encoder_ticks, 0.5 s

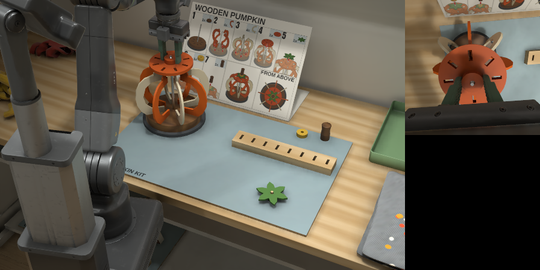R joints 1 26 80 0 74 15, 536 -72 234, 0 0 -100, -27 -96 0, 39. Torso joints 413. Camera -962 -487 1137, 77 17 -61, 20 -98 -2
2057,2341,2956,2047,2893,2214,39,413

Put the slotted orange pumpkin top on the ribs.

2057,2349,2970,2047,2873,2215,0,413
